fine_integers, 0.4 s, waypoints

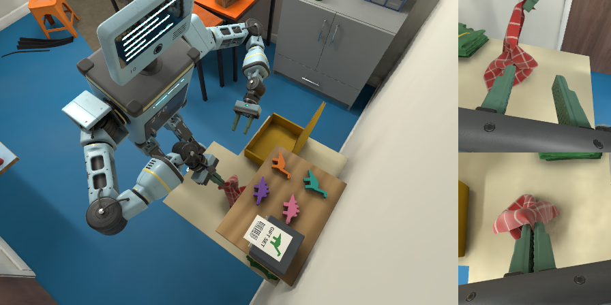R 471 -116 982, 58 14 -81, 21 -98 -1, 2. L 390 126 981, 23 -93 -28, -97 -19 -16, 45. Base. Camera 742 -372 1936, -30 35 -89, 80 60 -3
47064,-11638,98231,-28971,-3010,-9465,224,39003,12647,98095,15410,-14251,13131,4493,0,0,0

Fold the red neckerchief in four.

47732,-10959,104074,-28308,-3543,-10628,0,41155,8883,96313,15948,-11700,13471,4493,-8,0,0
